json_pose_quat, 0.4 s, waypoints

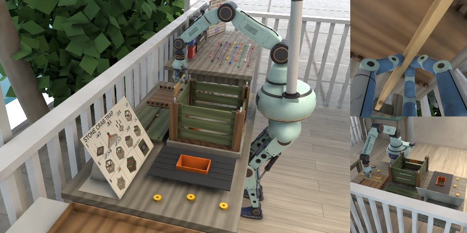R 578 -59 136, 0 1 -100, 100 0 0, 5, tips 0 -17 146, 8 5 144, -3 5 145. Base. Camera 71 1901 951, 23 -85 -47, -96 -27 3
{"arm": {"position": [0.578, -0.059, 0.136], "rotation": [0.001, -0.707, -0.707, -0.003], "gripper": 0.005, "thumb": [0.000, -0.017, 0.146], "index": [0.008, 0.005, 0.144], "middle": [-0.003, 0.005, 0.145]}, "base": [0.000, 0.000, 0.000]}

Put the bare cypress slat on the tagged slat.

{"arm": {"position": [0.579, -0.060, 0.297], "rotation": [0.002, -0.707, -0.707, -0.002], "gripper": 0.000, "thumb": [0.000, 0.000, 0.138], "index": [-0.007, -0.004, 0.133], "middle": [0.012, -0.007, 0.132]}}
